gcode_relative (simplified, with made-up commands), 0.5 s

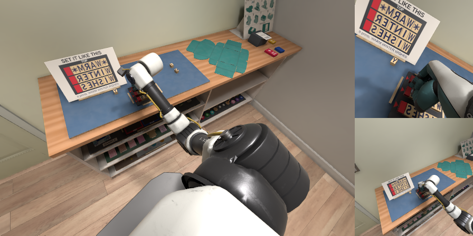R 565 -309 53, 5 20 -98, 97 -26 0, 0, tips 21 44 80, 16 52 126, 6 43 75, -10 40 66, -22 39 60. Base. Head -47 52. Camera 91 -59 567, 34 -45 -83, -73 -68 7

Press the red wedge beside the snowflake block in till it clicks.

G91 G1 X22.6 Y-6.1 Z-7.7
M100 (index) 1.2 -3.2 -1.2
